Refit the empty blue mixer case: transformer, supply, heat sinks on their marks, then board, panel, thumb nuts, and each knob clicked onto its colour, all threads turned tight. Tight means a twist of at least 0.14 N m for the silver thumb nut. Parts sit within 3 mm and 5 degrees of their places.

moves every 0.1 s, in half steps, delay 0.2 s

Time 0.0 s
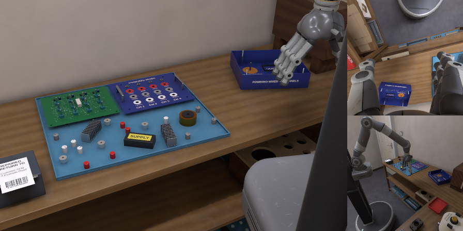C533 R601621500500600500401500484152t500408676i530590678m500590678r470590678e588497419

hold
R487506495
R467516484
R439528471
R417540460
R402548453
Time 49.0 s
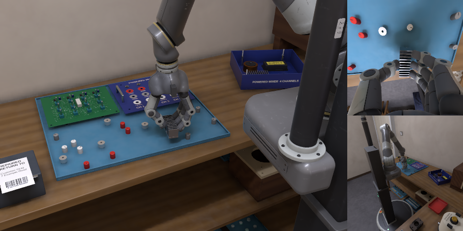C533 R504663506504600502596496528024t500476675i530523678m500523678r470522678e534515456

R591484583497468499500
R594496584497468499500
R592500582497468499500
R592500582497468499500
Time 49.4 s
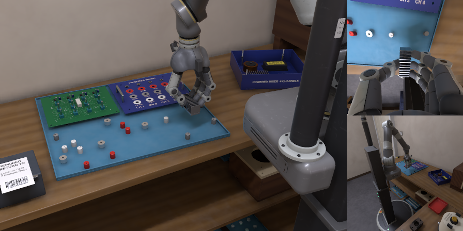C533 R521654521503600500588497547024t500476675i530523678m500523678r470522678e546508465

R591500583497468499500
R594500584499468498500
R592500582499466498500
R591498583498466501500
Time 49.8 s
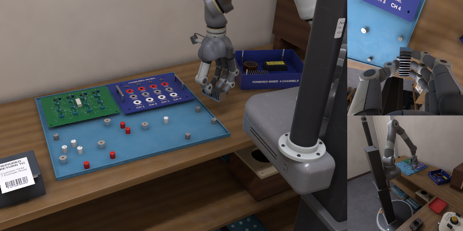C533 R541654539503600499574499567024t500476675i530523678m500523678r470522678e554508480

R591500583498468501500
R592500582499468498500
R592498582499468498500
R591498583499468498500
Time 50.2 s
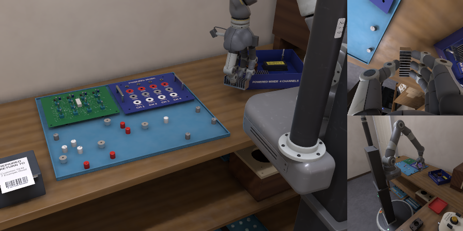C533 R562654558503600498555500584024t500476675i530523678m500523678r470522678e562511494

R592500582499468498500
R591500581499468498500
R592500582499468498500
R591500583499468498500
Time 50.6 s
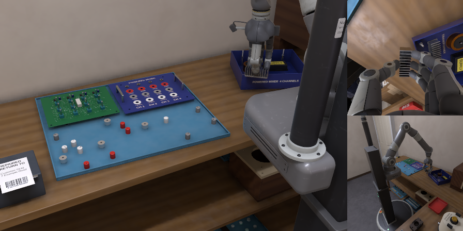C533 R583654576505600497532501595024t500476675i530523678m500523678r470522678e571516508

R590506582501468497500
R586514577501470497500
R568538560502476499500
R544560540502484499500
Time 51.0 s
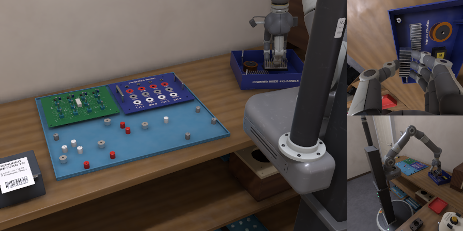C533 R603655595507600497507503600024t500476675i530523678m500523678r470522678e582525521

R522556519502492499500
R505538507
R500518500
R499508498
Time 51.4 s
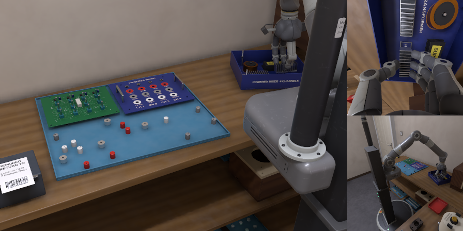C533 R615665605508600497494503600024t500476675i530523678m500523678r470522678e589536530

hold
hold
hold
hold
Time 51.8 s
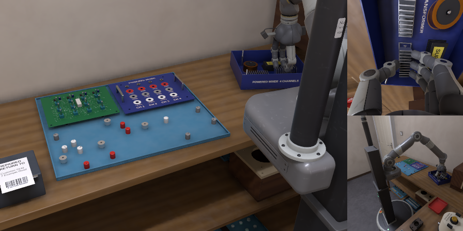C533 R615668605508600498494502600024t500476675i530523678m500523678r470522678e589538531

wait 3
R497506499499500496500
R497512499500498493500
R497514499501498494500
R499512498501500497500
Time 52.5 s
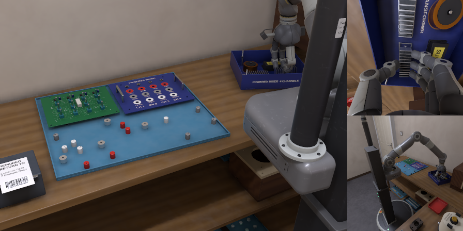C533 R614669605510599498494503600024t500476675i530523678m500523678r470522678e588538531

R499508498
hold
R497502502
R495502503t500531486
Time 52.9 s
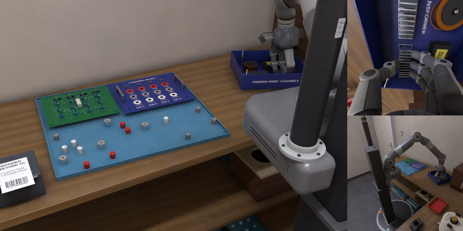C533 R614671604512599498494502600024t500476675i530523678m500522678r470522678e586539532

R494502502502500499500
R493504500504500499500
R496508498506500505500e505494497
R501510497508500512500
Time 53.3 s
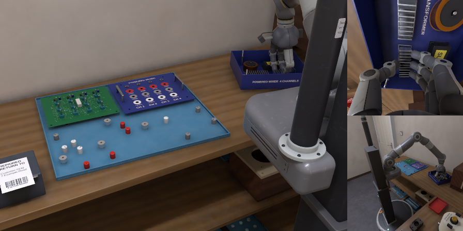C533 R614671605512599499494502600023t500476675i530522677m500522677r470522678e586539532

R503512498506500513500
R505512497504500509500
R503512498502500506500
hold
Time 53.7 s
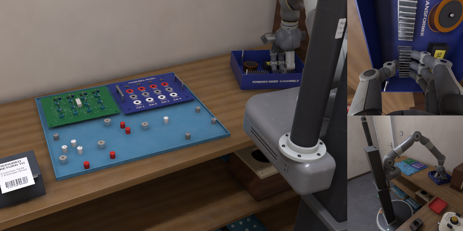C533 R614672604505600504493496600023t500476675i530522677m500522677r470522678e590537531

hold
R501500502496500498500
R502488503493500497500
R503480505492500496500
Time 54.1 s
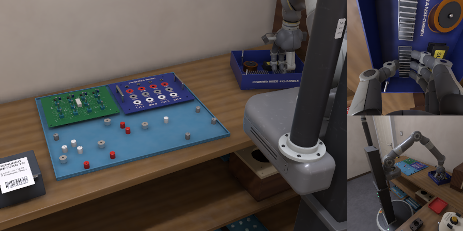C533 R614672604504600505493495600023t500476675i530523678m500522677r470522677e592536530

R503476505491500494500
R499484506494502495500
R499494503
R500498500497500499500
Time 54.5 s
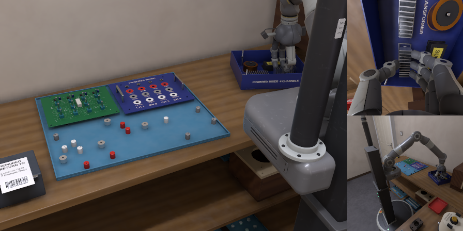C533 R614668605508600499493502600023t500476675i530523678m500522678r470522678e589537531

hold
hold
hold
hold
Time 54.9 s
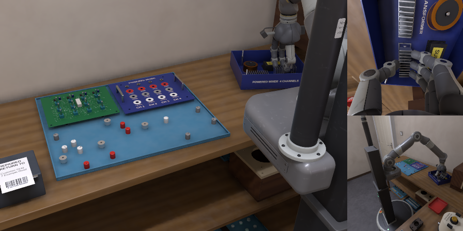C533 R614668605509600497494503600023t500476675i530523678m500522678r470522678e588538531

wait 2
R498506497503500498500
R497514495504500495500
R497516495
R499514498
